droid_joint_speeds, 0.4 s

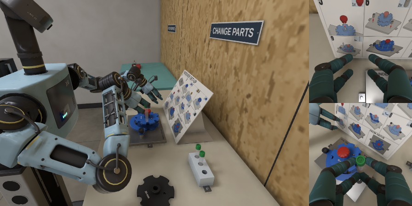R joints 54 11 -59 125 33 -99 134, 416 81 1030, 53 42 -74, 62 -79 0, 14, tips 18 -15 130, 19 15 130, -19 4 130, -19 -6 130. L joints 10 58 -5 124 -136 78 -59, 522 332 962, 64 0 -77, 0 -100 0, 31, tips 19 24 131, 19 -23 131, -19 -24 131, -19 23 131. Torso joints 680. Base. Camera 384 -578 1378, 11 89 -44, 99 -13 -1

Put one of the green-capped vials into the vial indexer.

[0.03, -0.40, -0.34, -0.23, -0.23, -0.01, 0.24, 1.00, 0.000, 0.000, 0.000, 0.000, 0.002, 0.004, 0.000, 0.000, 0.000, 0.000, 0.000, 0.000, 0.02, -0.01, -0.02, 0.00, -0.01, 0.02, 0.01, 0.72, 0.000, 0.000, 0.000, 0.000, 0.000, 0.000, 0.000, 0.000, 0.000, 0.000, 0.000, 0.000, -0.002, 0.000, 0.000, 0.000]
